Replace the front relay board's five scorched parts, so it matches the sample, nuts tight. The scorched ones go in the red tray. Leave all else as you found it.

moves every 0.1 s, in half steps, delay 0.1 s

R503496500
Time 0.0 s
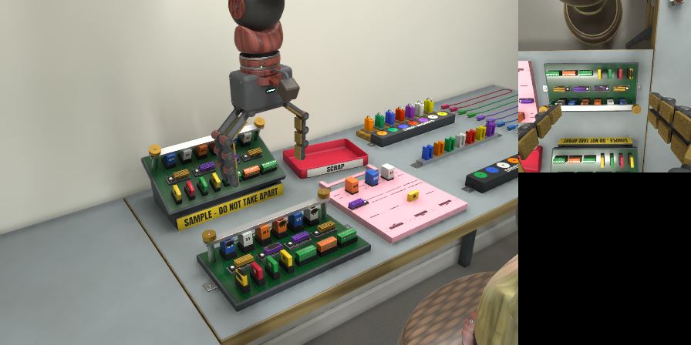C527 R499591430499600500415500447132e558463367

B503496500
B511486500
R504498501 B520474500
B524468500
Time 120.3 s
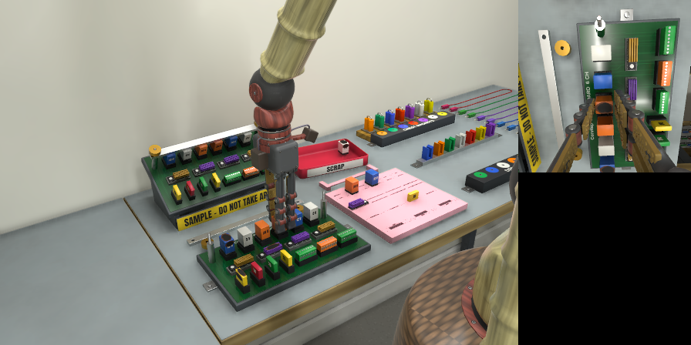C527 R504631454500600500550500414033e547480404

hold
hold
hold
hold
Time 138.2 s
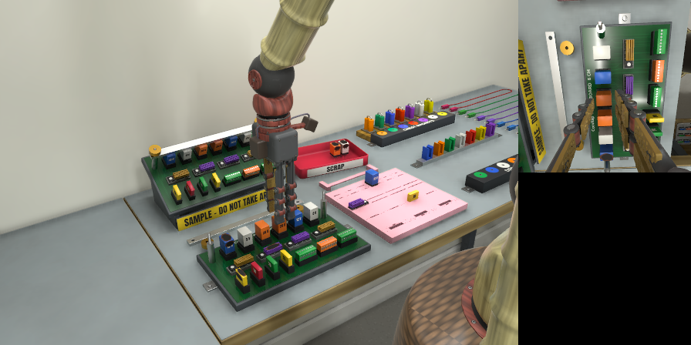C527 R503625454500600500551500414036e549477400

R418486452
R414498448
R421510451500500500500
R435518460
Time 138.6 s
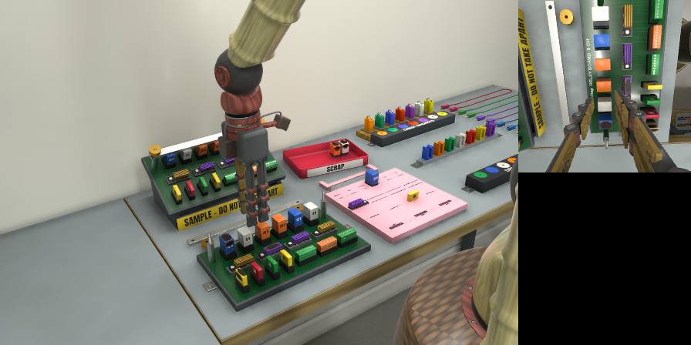C527 R487620445500600500551500414036e543477396

R457526471
R479534484
R496538495
R503532500
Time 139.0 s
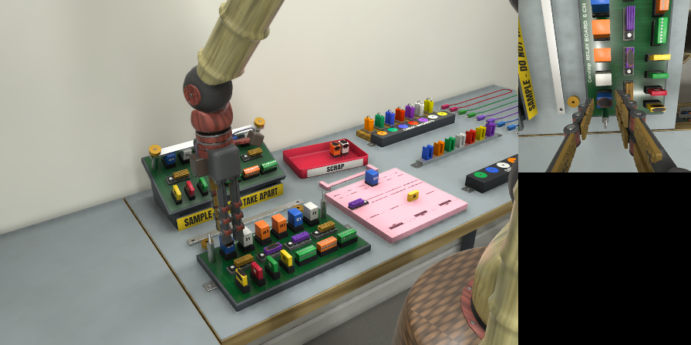C527 R477626439501600500551500414036e536481396

R503518500
hold
hold
hold
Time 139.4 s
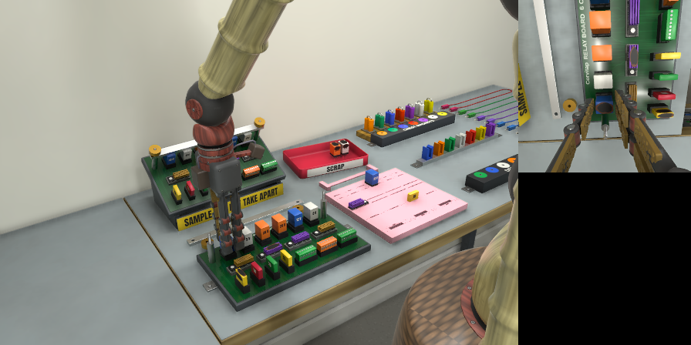C527 R477631439500600500551500414036e533483397

hold
R503496500500500500480
hold
hold
R503498500
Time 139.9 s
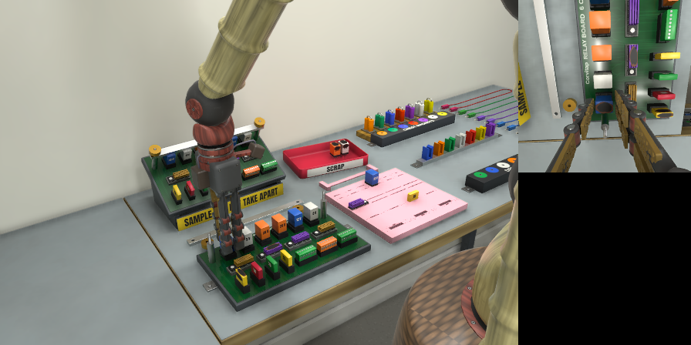C527 R477631438500600500551500414035e534483397

hold
hold
hold
hold
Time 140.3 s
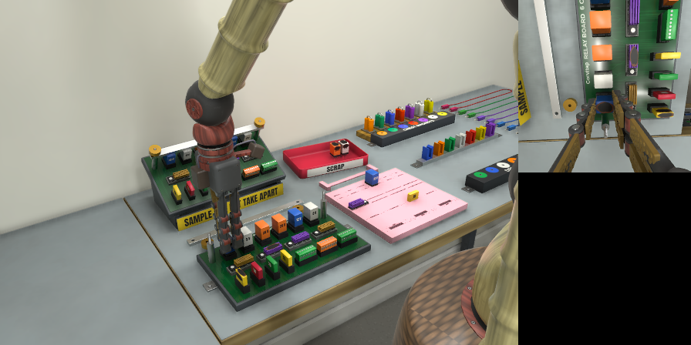C527 R477631439500600500551500414026e534483397

R504496498
R504488498
R504476498
R504458498
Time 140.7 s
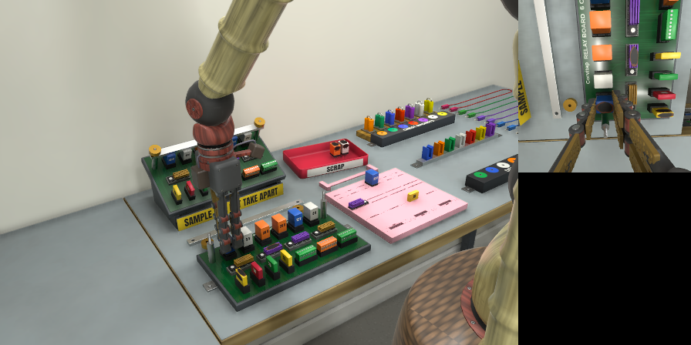C527 R477631439500600500551500414026e534483397

R504440501
R510426510
R518440526
R529448558500502500500
